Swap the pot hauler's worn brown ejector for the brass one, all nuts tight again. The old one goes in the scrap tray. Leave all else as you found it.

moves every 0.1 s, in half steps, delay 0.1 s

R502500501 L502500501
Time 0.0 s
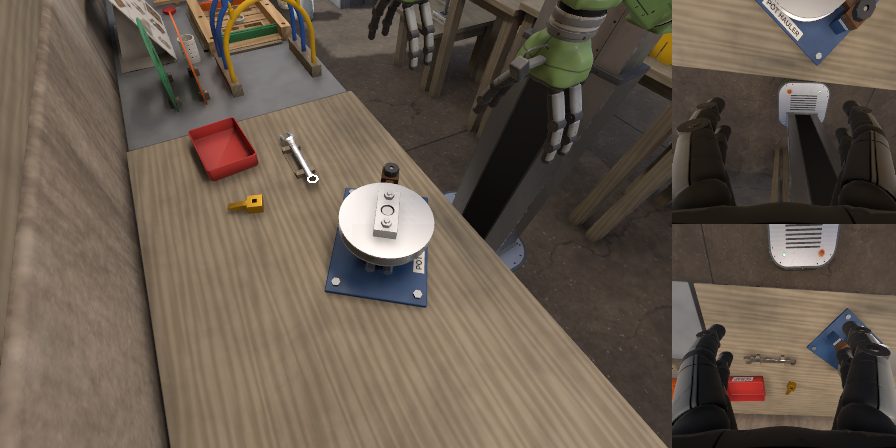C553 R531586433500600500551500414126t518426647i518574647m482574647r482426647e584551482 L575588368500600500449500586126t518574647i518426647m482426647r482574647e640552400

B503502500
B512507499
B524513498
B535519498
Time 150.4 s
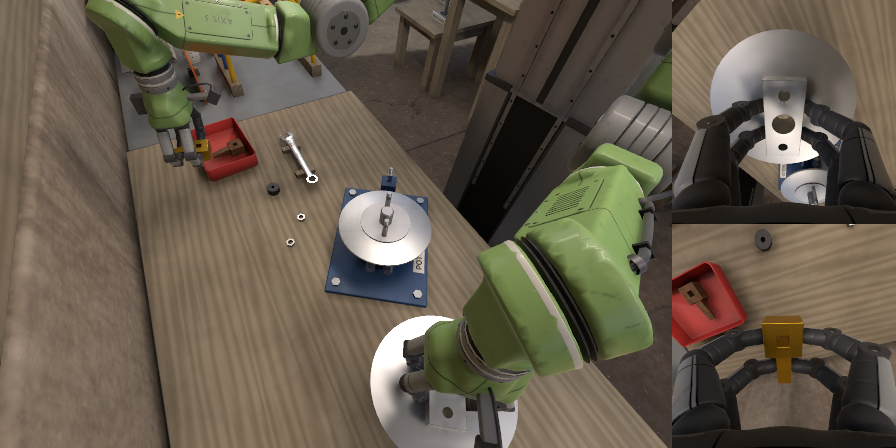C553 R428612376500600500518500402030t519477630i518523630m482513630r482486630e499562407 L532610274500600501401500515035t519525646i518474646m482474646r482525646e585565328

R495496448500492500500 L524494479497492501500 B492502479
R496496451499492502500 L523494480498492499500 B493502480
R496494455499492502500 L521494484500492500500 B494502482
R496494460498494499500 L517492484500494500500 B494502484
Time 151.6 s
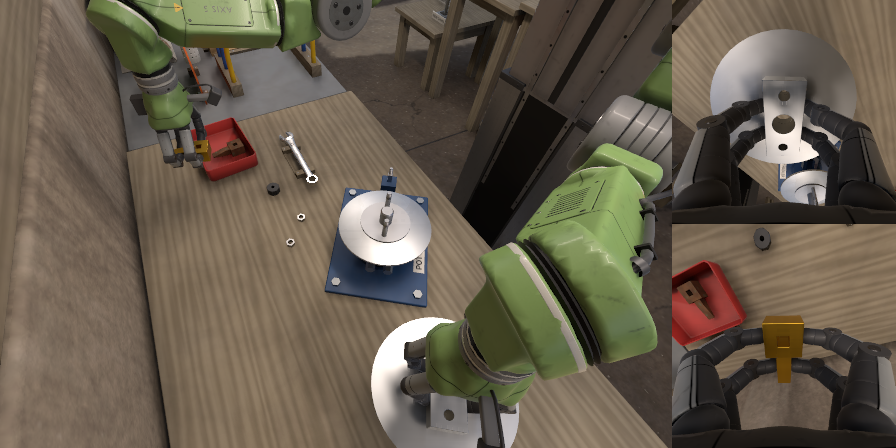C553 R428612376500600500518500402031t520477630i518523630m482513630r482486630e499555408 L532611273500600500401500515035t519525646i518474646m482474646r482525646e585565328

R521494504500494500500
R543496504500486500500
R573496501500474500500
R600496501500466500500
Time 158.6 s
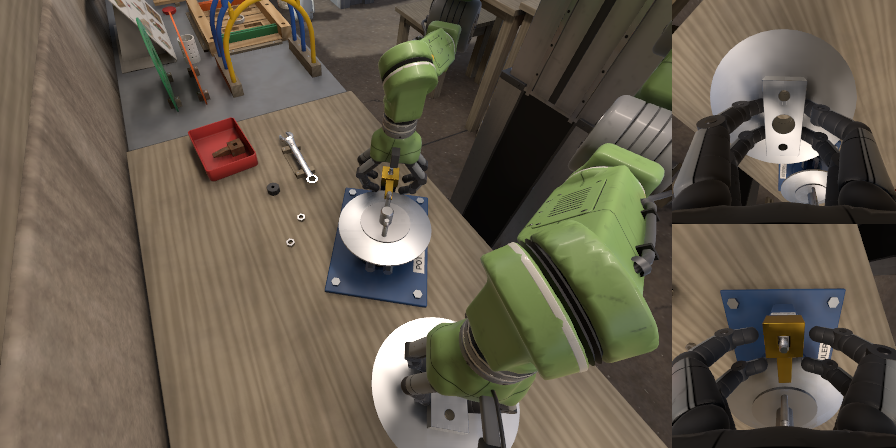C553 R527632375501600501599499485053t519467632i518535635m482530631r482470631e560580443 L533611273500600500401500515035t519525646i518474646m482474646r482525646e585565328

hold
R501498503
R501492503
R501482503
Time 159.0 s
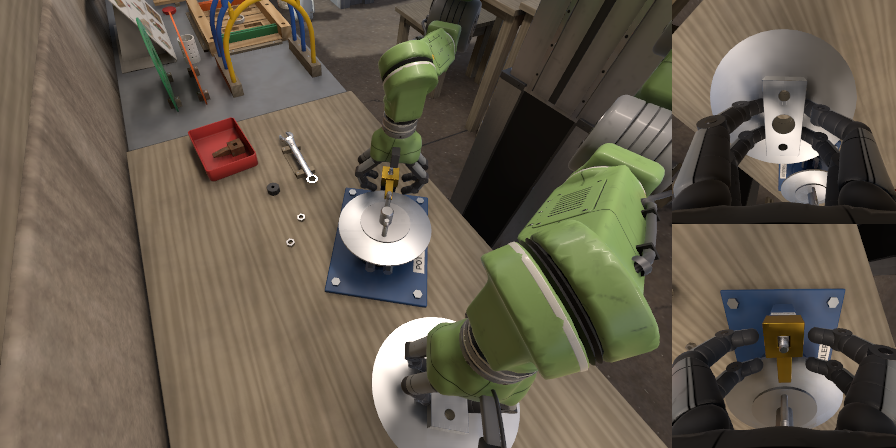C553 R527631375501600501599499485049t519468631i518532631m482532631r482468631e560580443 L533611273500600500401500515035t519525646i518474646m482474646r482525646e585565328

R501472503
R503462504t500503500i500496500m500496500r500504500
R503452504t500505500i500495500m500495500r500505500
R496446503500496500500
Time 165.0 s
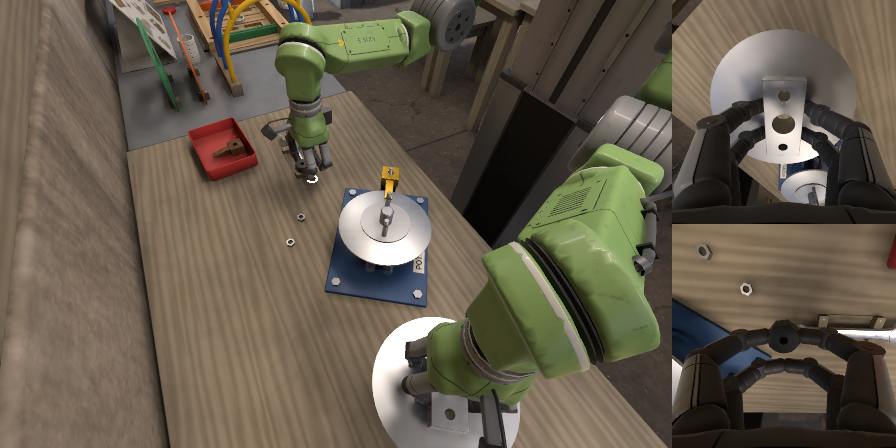C553 R492627388499600500439499580023t519481631i518519631m482506629r482494630e554571432 L533610273500600500401500515035t519525646i518474646m482474646r482525646e585565328

R604446489499444497500
R608456489501442498500
R611468489501442498500
R608486489499444497500
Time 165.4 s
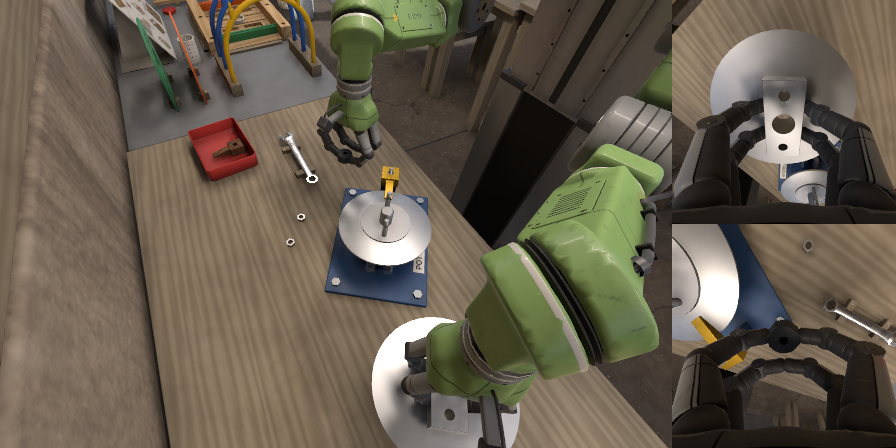C553 R512619385499600500415499553023t519481631i518519631m482506629r482494630e563566443 L533611273500600500401500515035t519525646i518474646m482474646r482525646e585565328

R598500491499448497500
R574514495501462498500
R549520496501476498500
R523516498499488497500
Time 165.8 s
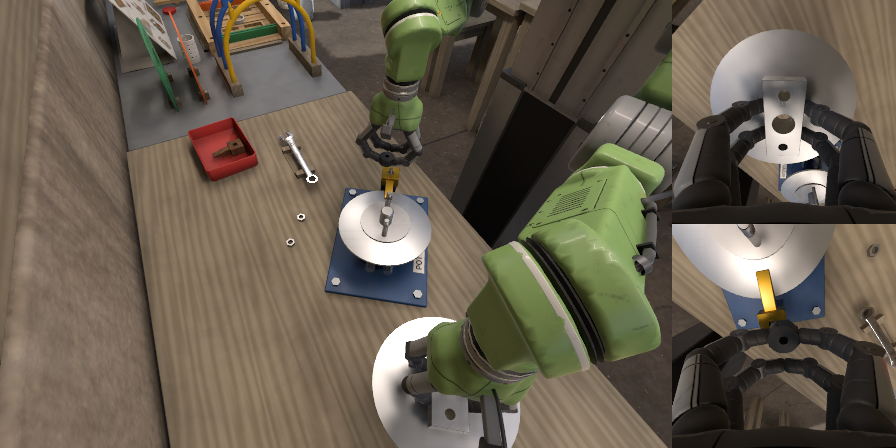C553 R528621383499600501403499525023t519481631i518519631m482506629r482494630e565565451 L533610273500600500401500515035t519525646i518474646m482474646r482525646e585565327

R508510502
hold
hold
hold
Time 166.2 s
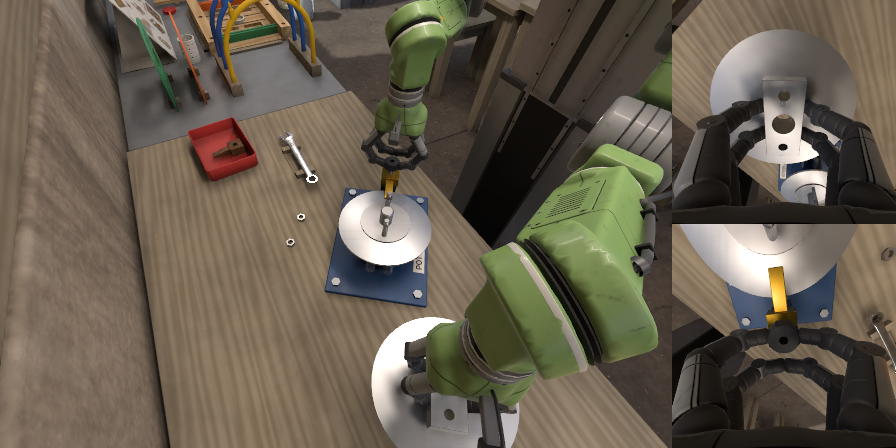C553 R528622383500600500403500525023t519481631i518519631m482506629r482494630e565565451 L533611273500600500401500515035t519525646i518474646m482474646r482525646e585565328

R503502504
R502508501
R502510501
R501510503
R501510503
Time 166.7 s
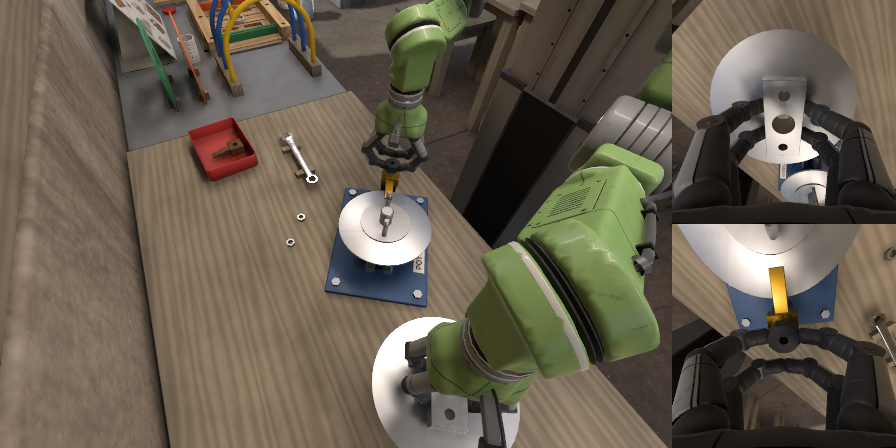C553 R528624383500600500403500525023t519481630i518519631m482506629r482494630e565566451 L533610273500600500401500515035t519525646i518474646m482474646r482525646e585565328

R502512501
hold
hold
R501500503
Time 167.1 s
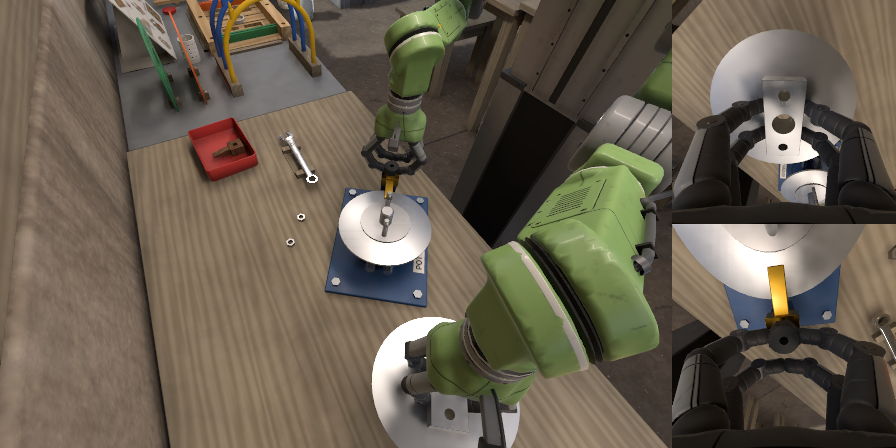C553 R529626383500600500403500525023t519481630i518519631m482506629r482494630e565567451 L533610273500600500401500515035t519525646i518474646m482474646r482525646e585565328

R501500503500498500500
hold
hold
R508498497500548500500
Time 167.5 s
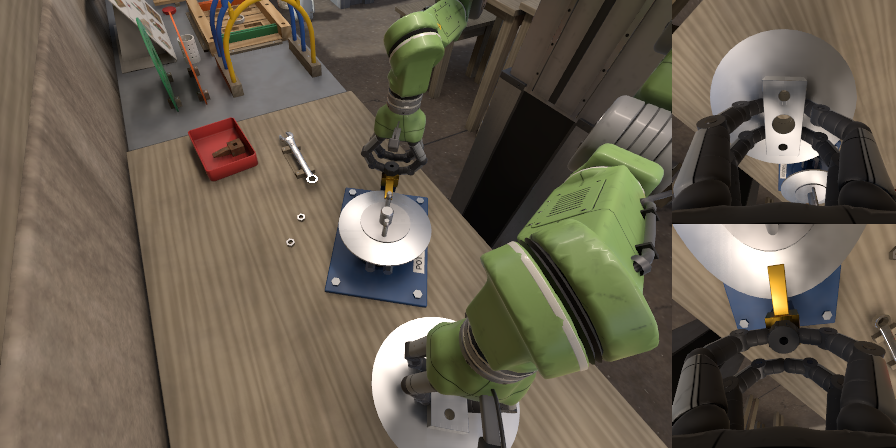C553 R528626383500600500403500524023t519481631i518519631m482506629r482494630e565567451 L533610273500600500401500515035t519525646i518474646m482474646r482525646e585565328

R514498494500596500500
R515498492500616500500
R513498488500618500500
R509498487500618500500
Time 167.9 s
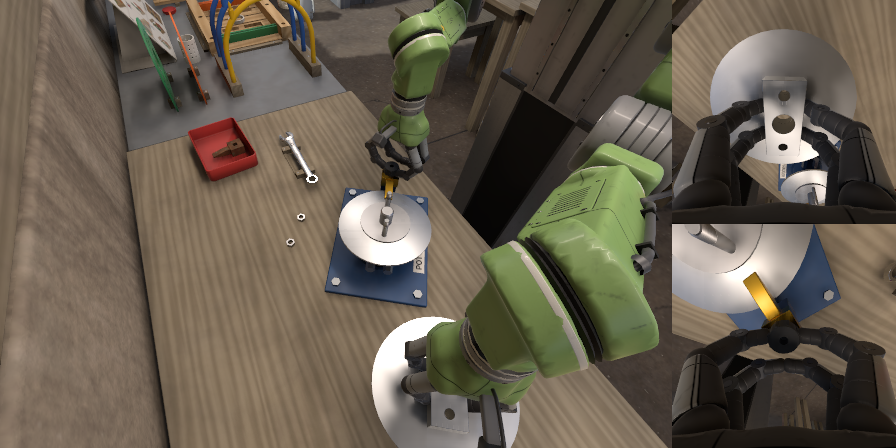C553 R531626382500600500438500578023t519481631i518519631m482506629r482494630e564569451 L533610273500600500401500515035t519525646i518474646m482474646r482525646e585565327

R505498485500618500500
R501498485500616500500
R498498486500616500500
R496498487499616502500
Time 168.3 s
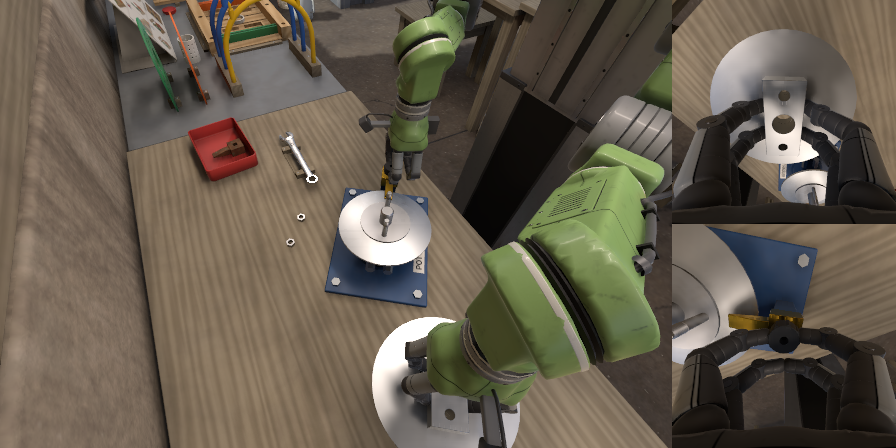C553 R532626378500600500519500598023t519481631i518519631m482506629r482494630e562573448 L533610273500600500401500515035t519525646i518474646m482474646r482525646e585565328

R492498489499618502500
R488498492500618500500
R487498494500618500500
R486498497500616500500
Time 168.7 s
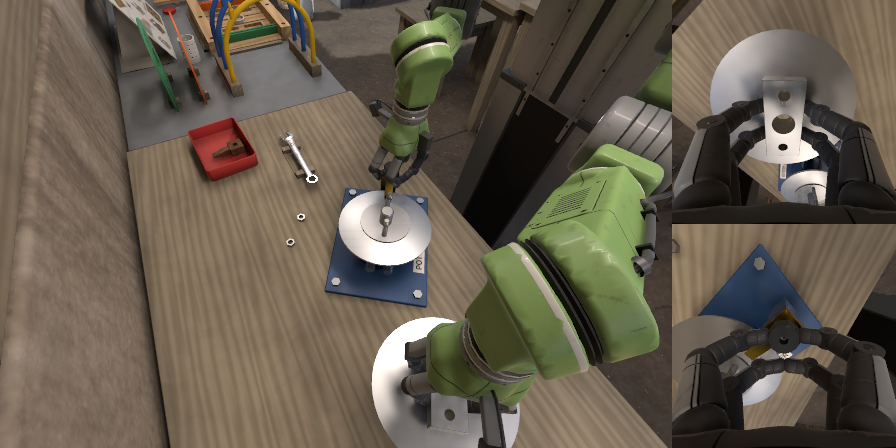C553 R529626375500600500587500549023t519481631i518519631m482506629r482494630e560575445 L533611273500600500401500515035t519525646i518474646m482474646r482525646e585565328

R486498502500616500500
R486498506500616500500
R487498509500618500500
R487498512500618500500
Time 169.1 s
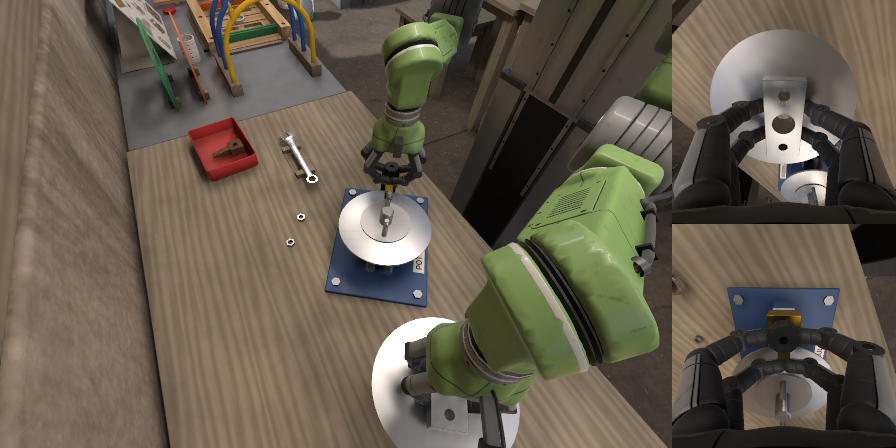C553 R526626375500600500594500466023t519481631i518519631m482506629r482494630e560577443 L533611273500600500401500515035t519525646i518474646m482474646r482525646e585565328

R490498515500616500500
R494498517500616500500
R497498519500616500500
R502498519500618500500
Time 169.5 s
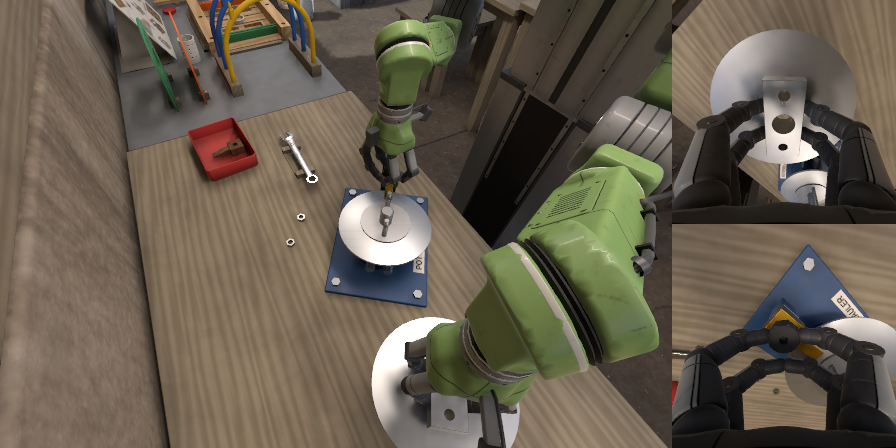C553 R523626378500600500526500403023t519481631i518519631m482506629r482494630e561579444 L533611273500600500401500515035t519525646i518474646m482474646r482525646e585565328

R504498520500618500500
R508498520500618500500
R512498517500616500500t500507497i500488495m500491495r500509495
R513498513501616498500t500502499i500496498m500497498r500503498
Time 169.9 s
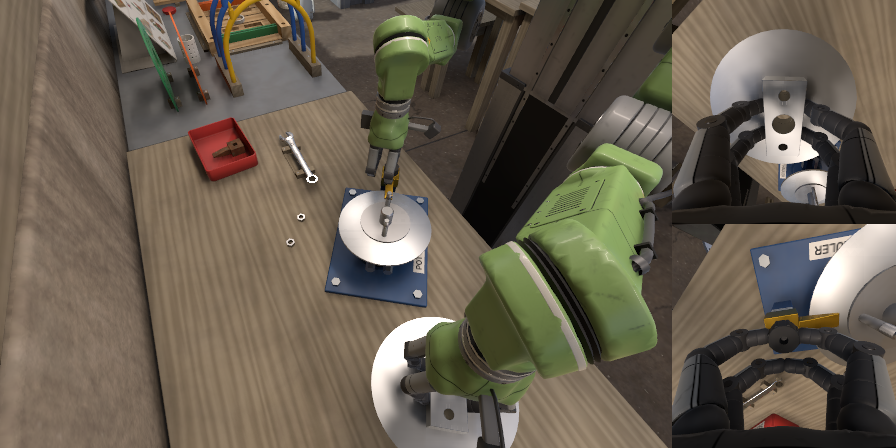C553 R524626382500600500443499418023t519481631i518519631m482506629r482494630e563580447 L533610273500600500401500515035t519525646i518474646m482474646r482525646e585565328

R514498512501600498500t500499500i500501500m500501500r500499500
R504496504500522500500t500499500
R493496496499438502500t500498500i500501500m500502500r500498500
R489498490500396500500t500498500i500501500m500502500r500498500
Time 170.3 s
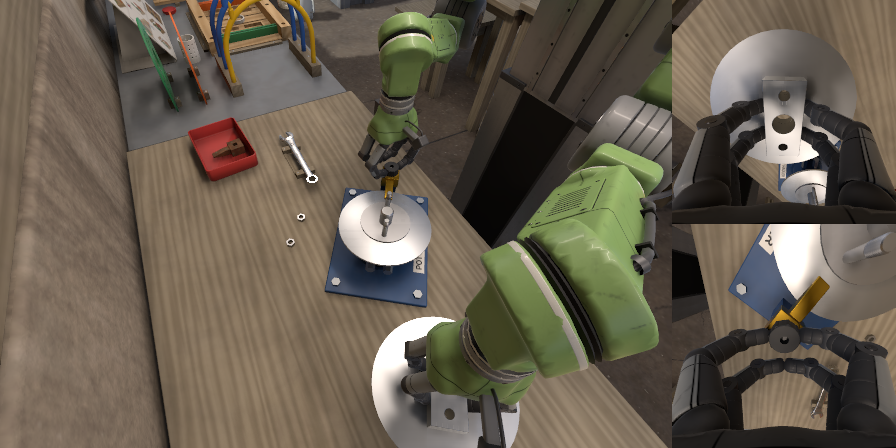C553 R525626382500600500422500438026t519479631i518521632m482507630r482493630e564580447 L533610273500600500401500515035t519525646i518474646m482474646r482525646e585565328

R493498487500386500500t500495499i500505499m500507500r500493500
R496498487500386500500t500491499i500511499m500517500r500483500
R500500487500386500500i500508499r500484500
R503500486500386500500t500498500i500503500m500511501
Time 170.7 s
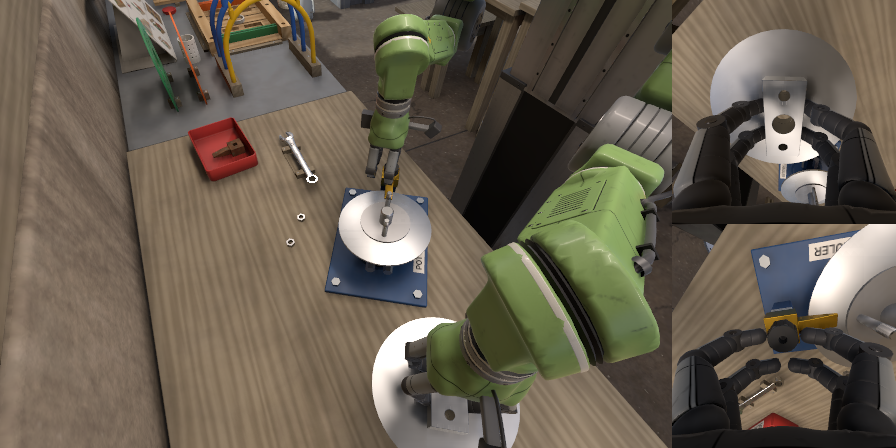C553 R523626379500600500503500400044t519471630i518530631m482521630r482479630e561579444 L533611273500600500401500515035t519525646i518474646m482474646r482525646e585565328

R506498487497386501500t500503501i500498500
R511498487497386501500t500504500i500496500
R512500490500388500500m500501500
R514500494500388500500
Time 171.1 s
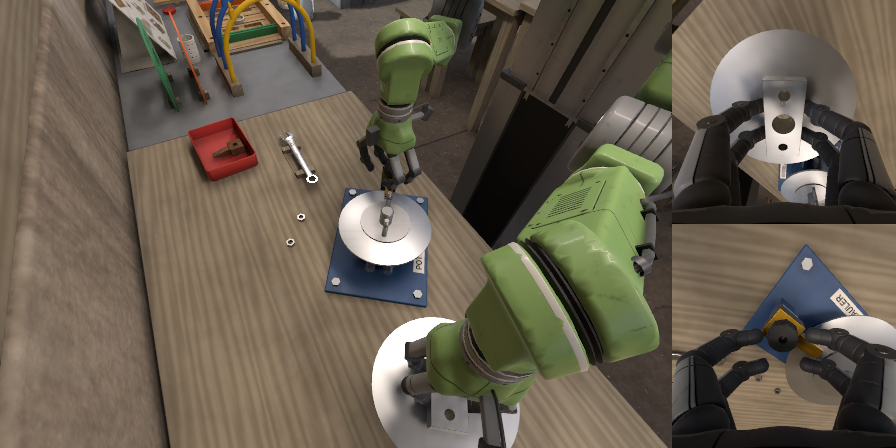C553 R524626376500600500570500428039t519473631i518528631m482525631r482474630e560578443 L533610273500600500401500515035t519525646i518474646m482474646r482525646e585565328

R518498496500386500500
R519498498500388500500i500499500
R519498503500388500500
R517500506498386499500
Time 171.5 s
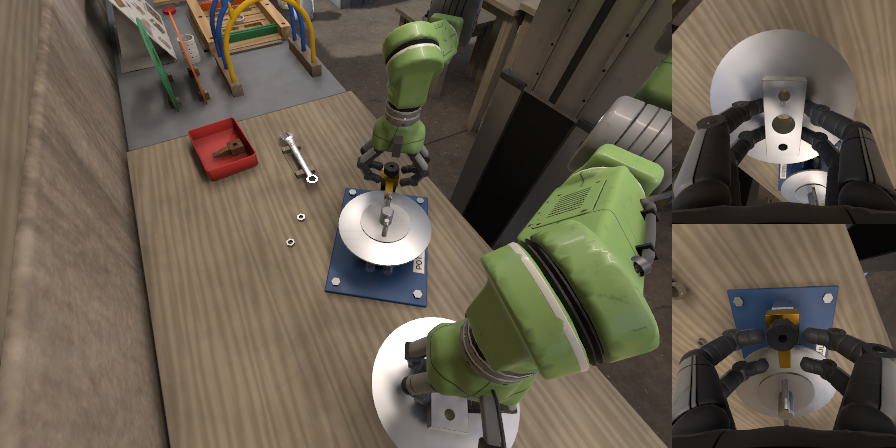C553 R528626375500600500600500503037t519474630i518526631m482526631r482474630e560576444 L533611273500600500401500515035t519525646i518474646m482474646r482525646e585565328

R518498509498386499500
R516498513497386501500
R512500515499388502500
R509500518500388500500
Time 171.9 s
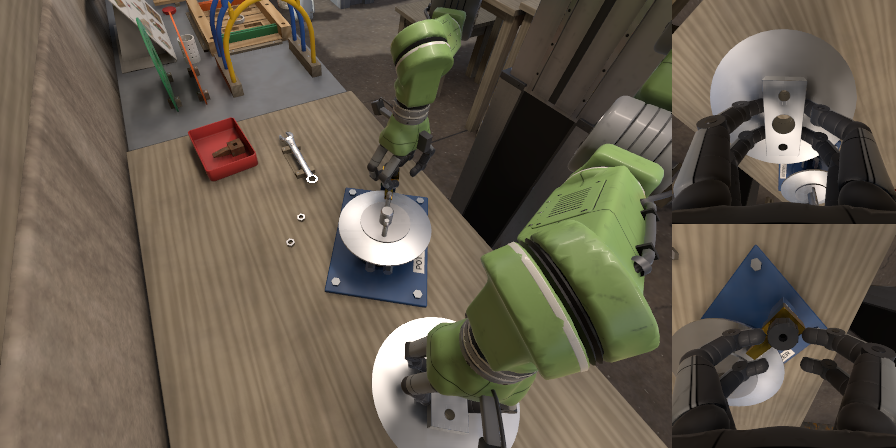C553 R531626377500600500556500583036t519474630i518526631m482526631r482474630e561574447 L533611273500600500401500515035t519525646i518474646m482474646r482525646e585565328

R506498519500388500500t500502500i500497500m500497500r500502500
R504498520500388500500t500505500i500495500m500495500r500504500
R501500521500386500500i500495500m500495500r500504500
R497500519498386499500i500495500m500495500r500504500
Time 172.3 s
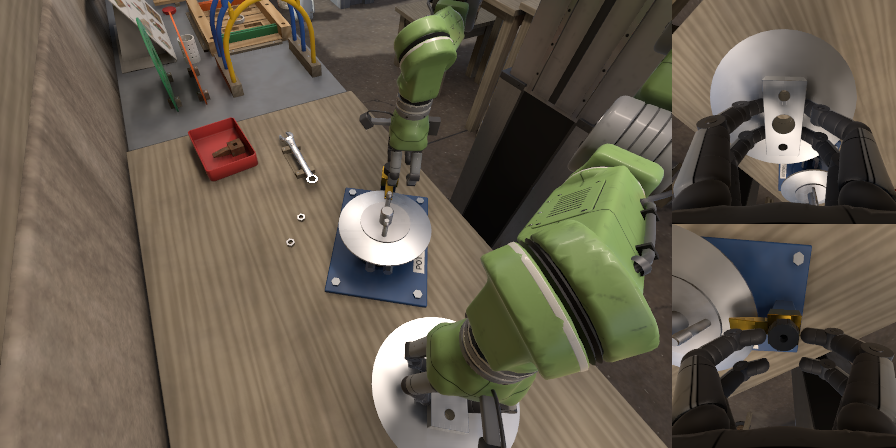C553 R532626380500600500487500599030t519477630i518523631m482522631r482477630e563571450 L533611273500600500401500515035t519525646i518474646m482474646r482525646e585565328

R493500519498388499500t500497500i500499500m500495500r500504501
R490500515499386502500m500495500r500504501
R487502512499394502500i500501500m500495500r500505500
R492502507500434500500m500495500r500505500
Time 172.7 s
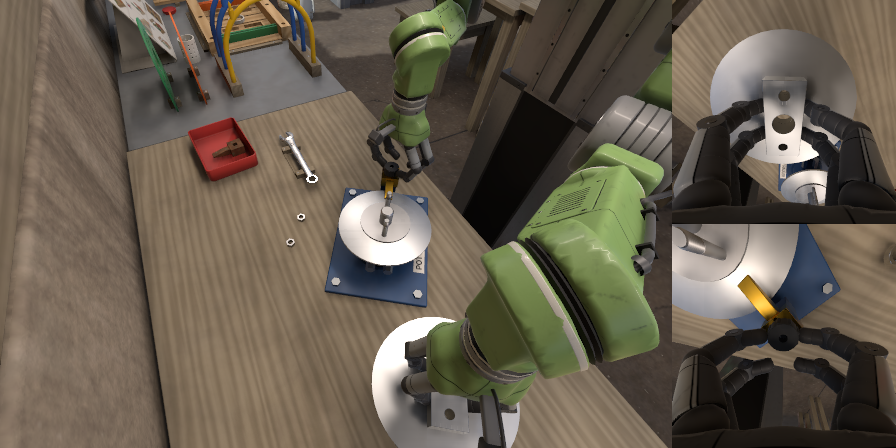C553 R530626383500600500418500557031t519476631i518522631m482517631r482481631e565568452 L533610273500600500401500515035t519525646i518474646m482474646r482525646e585565328

R498500504500474500500m500495500r500505500
Rm500495500r500505500
Rm500495500r500505500
Rm500495500r500505500
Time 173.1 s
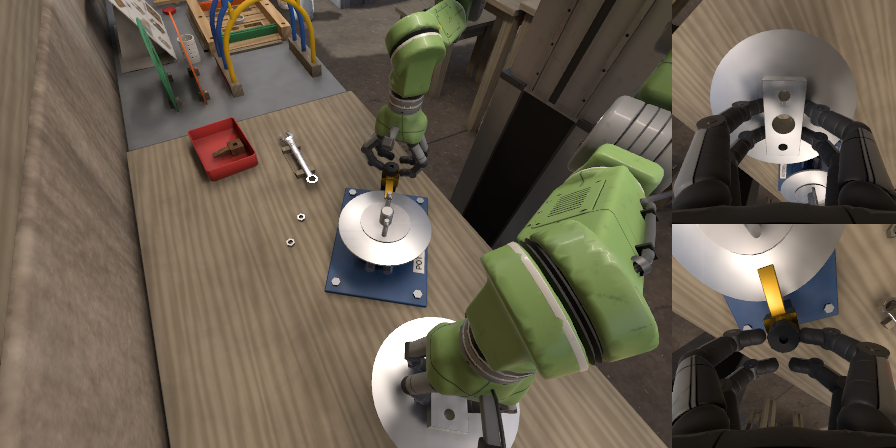C553 R529626383500600500408500539032t519475631i518522631m482510631r482488631e565568452 L533611273500600500401500515035t519525646i518474646m482474646r482525646e585565328

Rm500495500r500505500
Rm500495500r500505500
Rt500504500i500499499m500499499r500501499
Rt500508499i500494498m500496497r500504497
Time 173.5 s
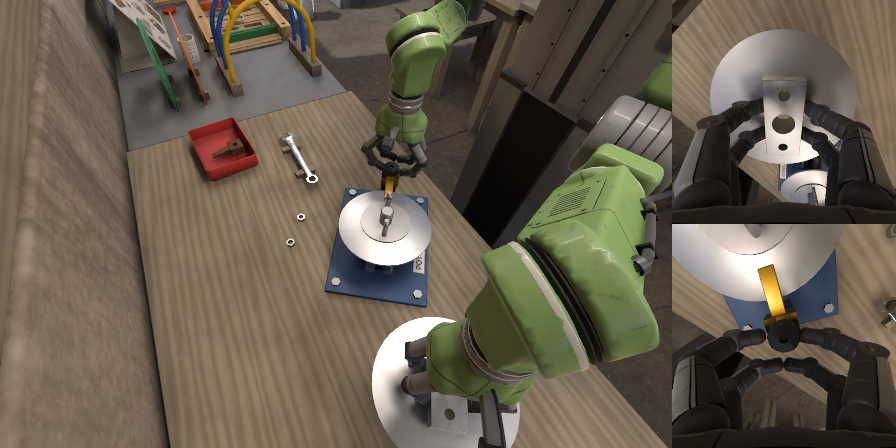C553 R529626383500600500408500539031t519476631i518522631m482506631r482492631e565568452 L533610273500600500401500515035t519525646i518474646m482474646r482525646e585565328

Rt500510497i500489495m500492494r500509494
R504498502500508500500t500507497i500490496r500508495
R507498499500546500500
R512498495500588500500t500507497i500489495m500491495r500509495
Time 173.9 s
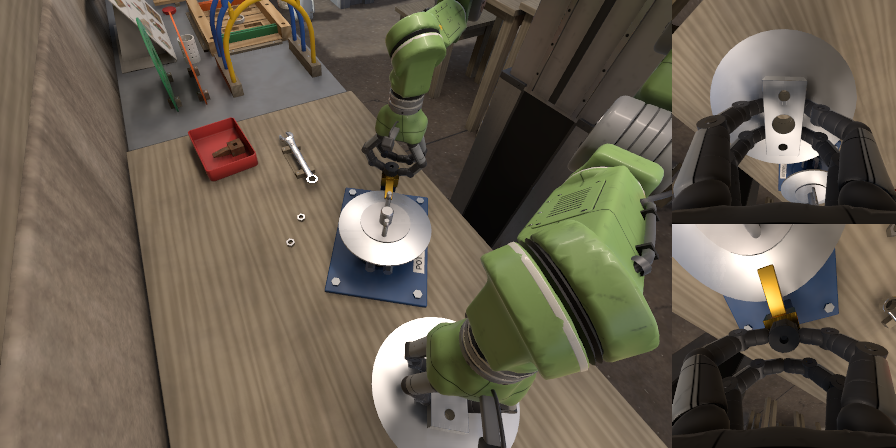C553 R530626383500600500414500551025t519480630i518521630m482505629r482493630e565568452 L533610273500600500401500515035t519525646i518474646m482474646r482525646e585565328

R513498491500610500500t500508497i500488495m500490495r500510495
R511498487500614500500 Lt500463481i501552466m501552466r501449465
R507498486500614500500t500509496i500486494m500489494r500512494
R504498487500614500500m500488493r500512493
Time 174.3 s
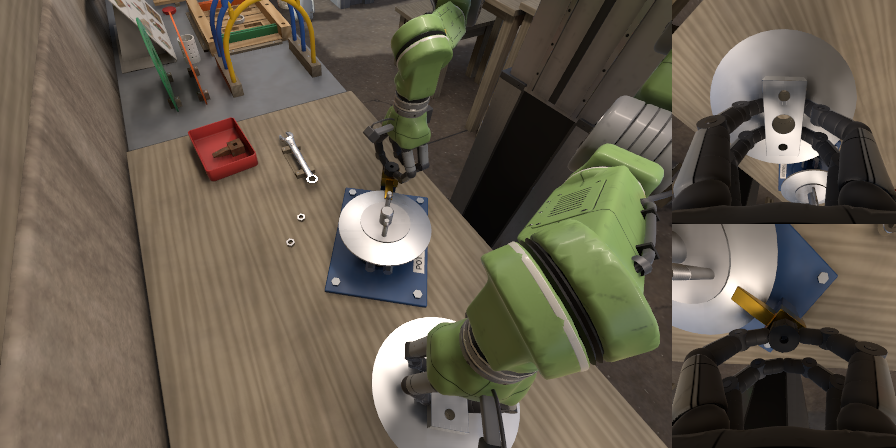C553 R532626380501600500479500598024t519481631i518521631m482505630r482494630e563571450 L533610273500600500401500515035t519525646i518474646m482474646r482525646e585565328

R500498487500614500500
R497498487500614500500t499509495
R493498487500612500500
R492498489500614500500
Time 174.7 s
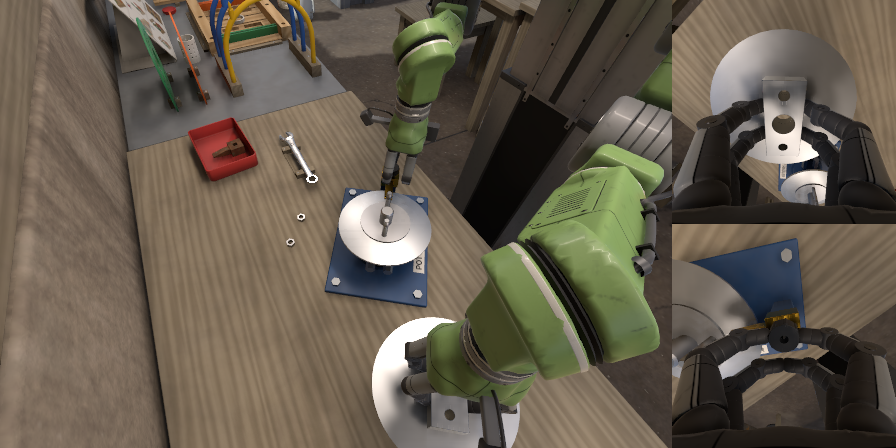C553 R531626376501600500559500581024t518481631i518520631m482505630r482494630e561574447 L533611273500600500401500515035t519525646i518474646m482474646r482525646e585565328

R488498492500614500500
R487498496500614500500
R485498499502612501500
R486498502502612501500
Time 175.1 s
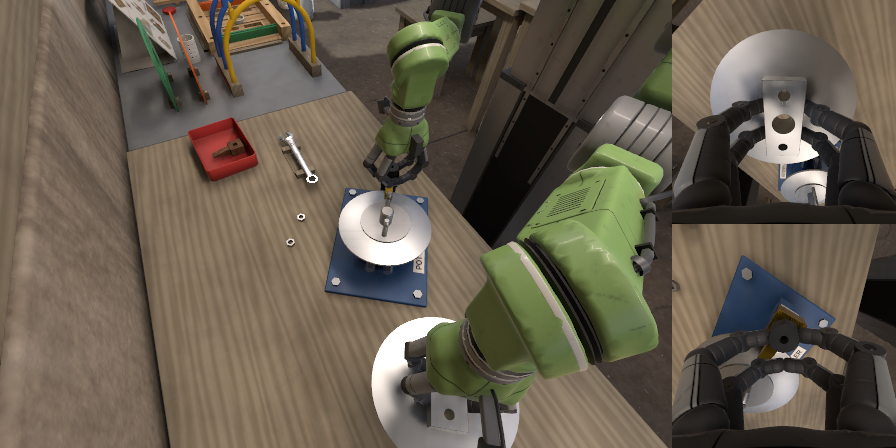C553 R528626375500600500599500511024t518481631i518520631m482505630r482494630e560577444 L533611273500600500401500515035t519525646i518474646m482474646r482525646e585565328

R486498506500614500500
R487498509500614500500
R487498512500612500500
R490498515500612500500
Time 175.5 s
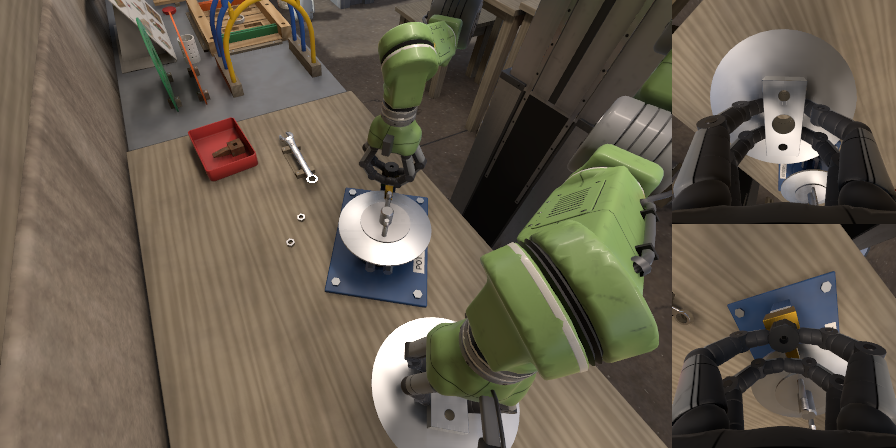C553 R524626376501600500575499434024t518481631i518520631m482505630r482494630e560578443 L533611273500600500401500515035t519525646i518474646m482474646r482525646e585565328

R494498517500614500500
R495498518500614500500
R499498520500614500500
R504498520502614501500
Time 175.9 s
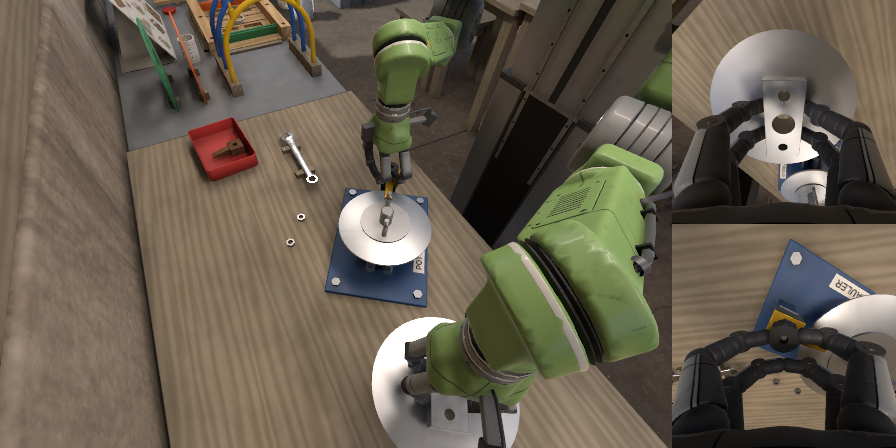C553 R523626379501600499511499401024t518481631i518520631m482505630r482494630e562579444 L533611273500600500401500515035t519525646i518474646m482474646r482525646e585565328

R506498519502614501500
R509498518500612500500t500507497i499489495m500491495r500509495
R512498515500614500500t500502499i500496498m500497498r500503498
R513498511500598500500t500499500i500501500m500501500r500499500
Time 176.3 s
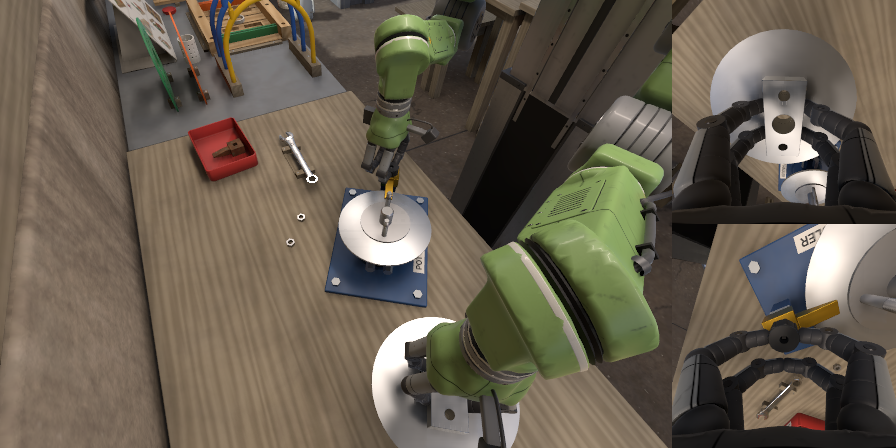C553 R524626382500600500426500433025t518480631i518520631m482505630r482494630e564580447 L533610273500600500401500515035t519525646i518474646m482474646r482525646e585565328

R504496504500520500500i500501500
R495496497500436500500t500499500i500502500m500502500r500498500
R491498491500396500500t500498500i500502500m500502500r500498500
R491498487500388500500t500495500i500505500m500507500r500493500
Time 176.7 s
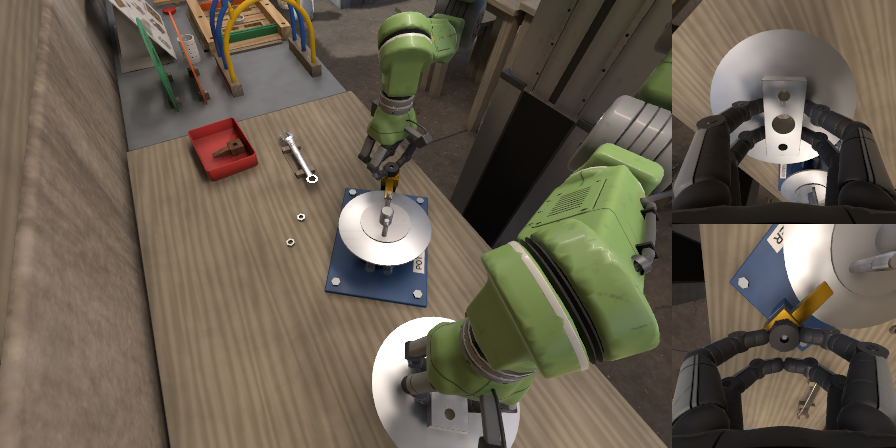C553 R524626382500600500444500417029t518478631i518523631m482507631r482491631e563580446 L533610273500600500401500515035t519525646i518474646m482474646r482525646e585565328

R494498486500386500500t500491501i500509500m500518500r500483500
R498498486498386499500t501495500i500506499m500517500
R504500487498386499500t501500499i500502499
R506500487499386502500i500498499
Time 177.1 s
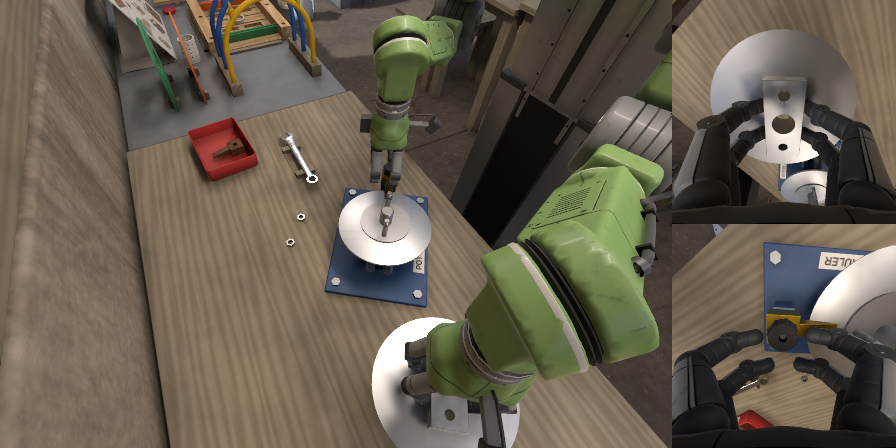C553 R523626378501600500514500401043t518471631i518530631m482523631r482477631e561579443 L533611273500600500401500515035t519525646i518474646m482474646r482525646e585565328

R511500487499386502500i500497500
R514498489500388500500i500497500
R515498492500388500500
R515498496500388500500
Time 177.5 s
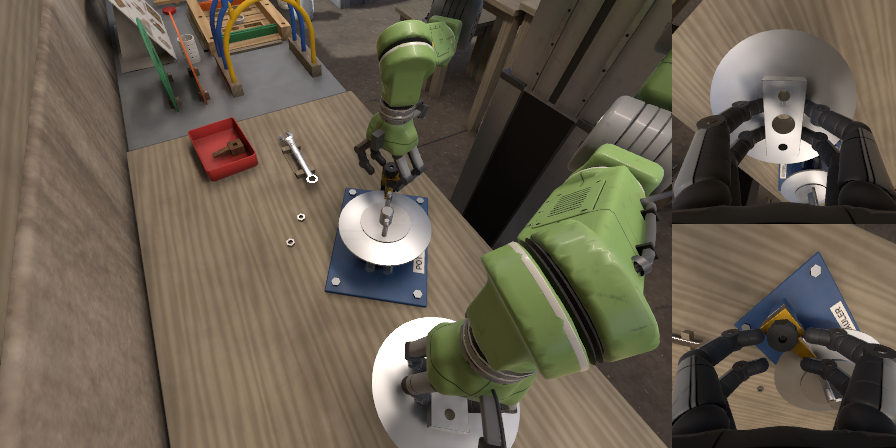C553 R526626375500600500588500453037t519474630i518527631m482526631r482474631e560578443 L533611273500600500401500515035t519525646i518474646m482474646r482525646e585565328

R518498500498386499500
R519498503498386499500
R517500506500388500500
R517500511500388500500
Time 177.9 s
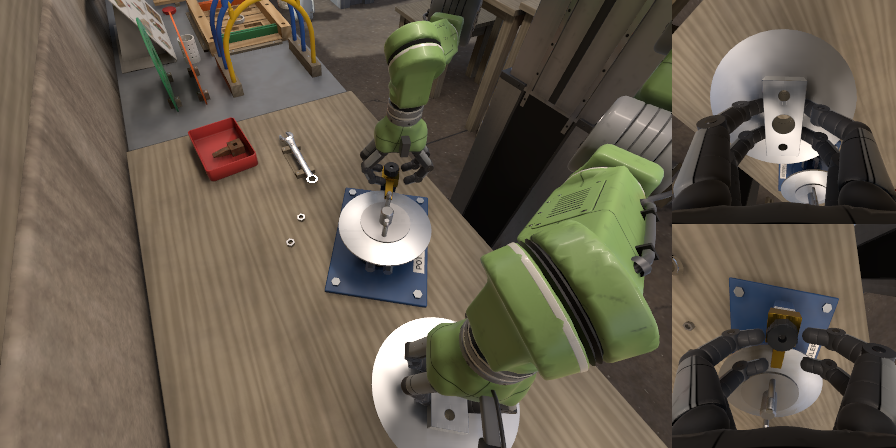C553 R529626375500600500594500534037t519474630i518526631m482526631r482474631e560576444 L533610273500600500401500515035t519525646i518474646m482474646r482525646e585565328

R516498513497386501500
R512498515497386501500
R510500516500388500500
R508500520500388500500t500503500i500497500m500497500r500503500
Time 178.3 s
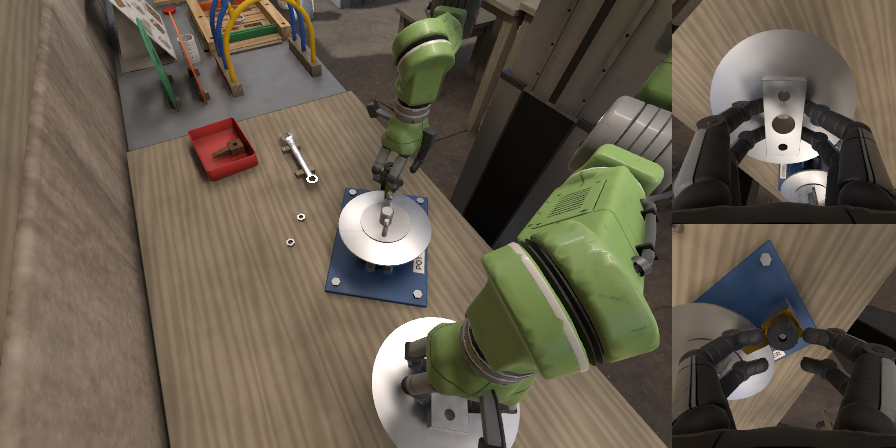C553 R532626377500600500538500593037t519474630i518526631m482526631r482474631e562573448 L533610273500600500401500515035t519525646i518474646m482474646r482525646e585565328

R504500520500388500500t500505500i500495500m500495500r500505500
R499498520500388500500i500495500m500495500r500505500
R495498518500386500500t500503500i500495500m500495500r500505500
R494500517497386501500t500502500i500495500m500495500r500505500
